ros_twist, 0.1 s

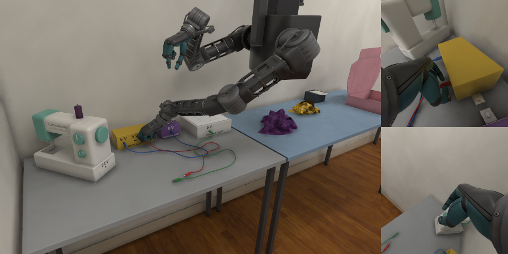R 521 147 1259, 21 13 -97, 84 49 25, 10, tips 15 29 124, 15 65 126, 7 43 74, -10 40 66. L 627 -95 828, 11 -29 -95, -94 -34 0, 8, tips 17 -30 107, 18 -64 108, 7 -43 74, -10 -40 66. Base. Camera 691 1137 1443, -22 -89 -40, -97 23 1

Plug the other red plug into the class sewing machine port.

right_twist: {linear: {x: 0.000, y: 0.000, z: 0.000}, angular: {x: 0.00, y: 0.00, z: 0.00}}
right_gripper: {position: 0.010}
right_thumb: {thumb_x: 0.000, thumb_y: 0.000, thumb_z: 0.000}
right_index: {index_x: 0.000, index_y: 0.000, index_z: 0.000}
right_middle: {middle_x: 0.000, middle_y: 0.000, middle_z: 0.000}
right_ring: {ring_x: 0.000, ring_y: 0.000, ring_z: 0.000}
left_twist: {linear: {x: -0.010, y: 0.076, z: 0.096}, angular: {x: -0.08, y: 0.01, z: 0.21}}
left_gripper: {position: 0.011}
left_thumb: {thumb_x: 0.000, thumb_y: 0.000, thumb_z: 0.000}
left_index: {index_x: 0.000, index_y: 0.000, index_z: 0.000}
left_middle: {middle_x: 0.000, middle_y: 0.000, middle_z: 0.000}
left_ring: {ring_x: 0.000, ring_y: 0.000, ring_z: 0.000}
cmd_vel: {linear: {x: 0.000, y: 0.000}, angular: {z: 0.00}}
